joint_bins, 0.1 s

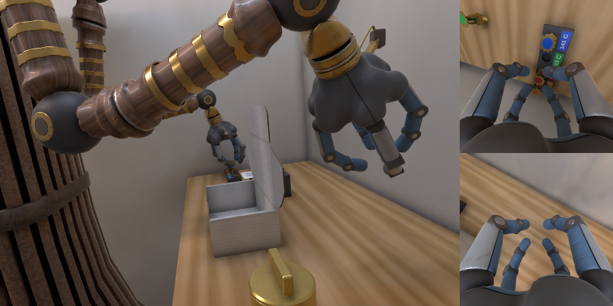R joints 35 5 -9 108 31 -89 85, 659 -367 208, 53 31 -79, -13 -89 -43, 46, tips 0 -33 179, 33 0 179, 0 33 179, -33 0 179. L joints -1 -16 12 115 -1 -81 45, 486 352 67, 29 12 -95, -55 -80 -27, 44, tips 0 32 179, 32 0 179, 0 -31 178, -32 0 179. Torso joints 617. Base. Camera 376 -777 319, 9 98 -19, 99 -11 -11

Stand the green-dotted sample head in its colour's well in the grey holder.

128 128 128 128 128 128 128 60 128 128 128 128 128 128 128 128 128 128 128 128 127 136 127 127 127 118 127 58 128 128 128 128 128 128 128 128 128 128 128 128 128 128 128 128
